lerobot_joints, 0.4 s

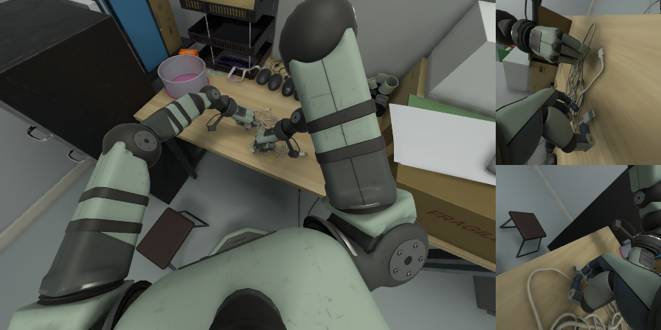R joints 130 -9 -36 124 -67 3 -64, 420 -189 760, 0 1 -100, 56 83 1, 0, tips 14 33 92, 16 43 92, 6 37 54, -8 34 48. L joints 99 -14 35 43 -20 -47 -96, 552 -178 766, 28 -28 -92, 55 83 -9, 16, tips 14 -19 90, 14 -59 92, 5 -36 63, -8 -34 56. Torso joints 568. Camera 116 -23 1282, 45 -16 -88, -33 -94 0
{"right_j1.pos": 129.9, "right_j2.pos": -9.0, "right_j3.pos": -35.8, "right_j4.pos": 123.9, "right_j5.pos": -67.3, "right_j6.pos": 3.3, "right_j7.pos": -64.4, "right_grip.pos": 0, "right_thumb_x.pos": 14.2, "right_thumb_y.pos": 33.3, "right_thumb_z.pos": 91.6, "right_index_x.pos": 15.8, "right_index_y.pos": 43.2, "right_index_z.pos": 92.3, "right_middle_x.pos": 5.6, "right_middle_y.pos": 37.3, "right_middle_z.pos": 53.7, "right_ring_x.pos": -8.3, "right_ring_y.pos": 34.3, "right_ring_z.pos": 48.3, "left_j1.pos": 99.4, "left_j2.pos": -14.5, "left_j3.pos": 35.4, "left_j4.pos": 43.2, "left_j5.pos": -20.1, "left_j6.pos": -46.8, "left_j7.pos": -96.2, "left_grip.pos": 20, "left_thumb_x.pos": 13.5, "left_thumb_y.pos": -19.4, "left_thumb_z.pos": 90.4, "left_index_x.pos": 14.1, "left_index_y.pos": -59.4, "left_index_z.pos": 91.9, "left_middle_x.pos": 5.3, "left_middle_y.pos": -36.3, "left_middle_z.pos": 62.8, "left_ring_x.pos": -8.3, "left_ring_y.pos": -33.8, "left_ring_z.pos": 55.6, "t1.pos": 567.6}

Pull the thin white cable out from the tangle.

{"right_j1.pos": 129.9, "right_j2.pos": -9.0, "right_j3.pos": -35.8, "right_j4.pos": 124.0, "right_j5.pos": -67.3, "right_j6.pos": 3.3, "right_j7.pos": -64.4, "right_grip.pos": 0, "right_thumb_x.pos": 17.2, "right_thumb_y.pos": 51.0, "right_thumb_z.pos": 79.8, "right_index_x.pos": 19.7, "right_index_y.pos": 27.9, "right_index_z.pos": 80.0, "right_middle_x.pos": 5.5, "right_middle_y.pos": 37.3, "right_middle_z.pos": 53.5, "right_ring_x.pos": -8.3, "right_ring_y.pos": 35.3, "right_ring_z.pos": 47.4, "left_j1.pos": 98.0, "left_j2.pos": -14.8, "left_j3.pos": 34.6, "left_j4.pos": 42.2, "left_j5.pos": -20.6, "left_j6.pos": -46.9, "left_j7.pos": -97.4, "left_grip.pos": 20, "left_thumb_x.pos": 13.6, "left_thumb_y.pos": -18.8, "left_thumb_z.pos": 90.6, "left_index_x.pos": 14.0, "left_index_y.pos": -59.6, "left_index_z.pos": 92.1, "left_middle_x.pos": 5.3, "left_middle_y.pos": -36.4, "left_middle_z.pos": 62.9, "left_ring_x.pos": -8.3, "left_ring_y.pos": -33.8, "left_ring_z.pos": 55.3, "t1.pos": 567.6}
